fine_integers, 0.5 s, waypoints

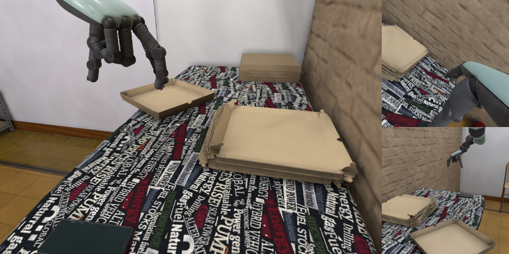R 205 -434 290, 0 0 -100, 100 0 0, 96, tips 15 -12 123, 26 105 124, 5 106 125, -11 39 68, -27 37 61. Base. Camera 397 -755 392, -24 85 -48, 97 25 -3
20486,-43407,29003,22240,22186,-3,9600,1498,-1225,12299,2591,10536,12446,500,10629,12532,-1120,3938,6783,-2685,3684,6138,0,0,0

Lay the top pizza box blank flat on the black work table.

27079,-39081,29120,26115,17662,-36,7209,1513,441,12412,2430,8922,12559,500,8890,12528,-1121,3972,6618,-2688,3709,5939,-1,1,0
